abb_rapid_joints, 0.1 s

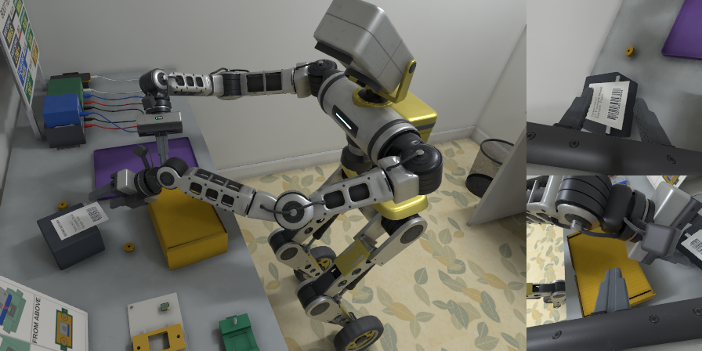R joints 71 34 -49 74 -78 81 -48, 560 -109 174, 10 74 -67, 99 -14 0, 0. L joints 67 -9 -46 43 -156 43 -47, 719 -82 110, 78 -37 -51, -60 -18 -78, 57. Torso joints 285. Base. Camera 664 689 817, -33 -68 -66, -92 38 7
T_ROB_R: MoveAbsJ [71.1,34.3,-49.3,74.1,-77.7,81.1,-48.3], vmax, fine, tool0;
T_ROB_R: g_MoveTo 0.0;
T_ROB_L: MoveAbsJ [67.5,-9.3,-46.5,42.6,-156.3,43.2,-46.9], vmax, fine, tool0;
T_ROB_L: g_MoveTo 57.3;
Set_torso [284.8];
Set_base [0.0,0.0,0.0];

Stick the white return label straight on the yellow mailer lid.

T_ROB_R: MoveAbsJ [71.2,34.3,-49.2,74.1,-77.7,81.2,-48.3], vmax, fine, tool0;
T_ROB_R: g_MoveTo 0.1;
T_ROB_L: MoveAbsJ [70.8,-10.5,-49.3,33.7,-149.3,37.9,-50.8], vmax, fine, tool0;
Set_base [-0.2,0.0,0.0];
